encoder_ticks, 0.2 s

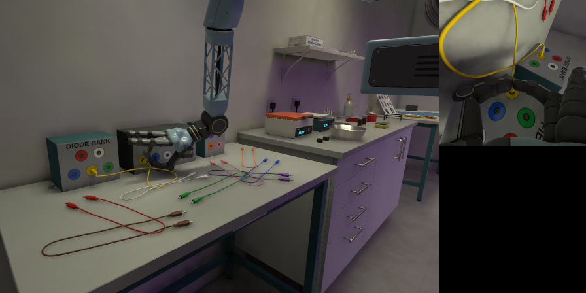R joints -11 72 -15 96 -58 -63 6, 833 179 50, 49 70 -52, 6 57 82, 0, tips 0 -13 157, 30 118 163, 0 10 160, -30 118 163. Torso joints 711. Camera 67 702 330, 62 -74 -24, -76 -65 2
1925,2863,1874,3142,1390,1333,2111,0,0,-13,157,30,118,163,0,10,160,-30,118,163,711

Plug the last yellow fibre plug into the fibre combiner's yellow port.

1924,2862,1875,3145,1397,1333,2106,4,0,-17,157,30,122,160,0,13,160,-30,121,161,711
